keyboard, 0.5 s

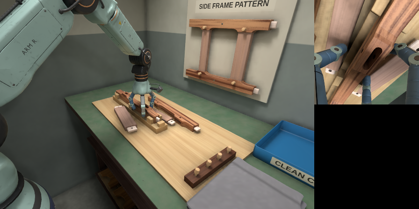R -71 402 758, 0 100 0, -80 0 -60, 80, tips 0 -48 147, 42 23 147, -41 24 147. Base. Camera 467, 0 45 89, 100 1 0

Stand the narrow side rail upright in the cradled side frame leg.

> x36 thumb 0 22 3 index -15 -9 1 middle 14 -8 2
